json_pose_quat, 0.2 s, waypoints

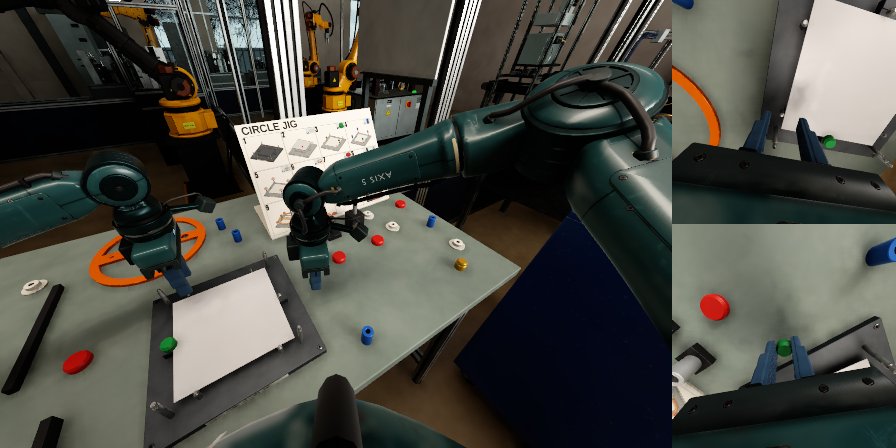R 415 44 885, 0 0 -100, -98 -18 0, 20. L 384 288 920, -1 0 -100, -86 -50 1, 37. Base. Head 0 38. Camera 115 0 1264, 79 0 -61, 0 -100 0
{"right": {"position": [0.415, 0.044, 0.885], "rotation": [0.001, -0.767, 0.641, 0.000], "gripper": 0.020}, "left": {"position": [0.384, 0.288, 0.920], "rotation": [0.004, 0.867, -0.499, -0.006], "gripper": 0.037}, "base": [0.000, 0.000, 0.000], "head": [0.002, 0.662]}

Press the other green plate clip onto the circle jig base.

{"right": {"position": [0.399, 0.074, 0.903], "rotation": [0.001, -0.768, 0.641, -0.001], "gripper": 0.000}, "left": {"position": [0.438, 0.297, 0.917], "rotation": [0.002, 0.867, -0.499, -0.003]}}
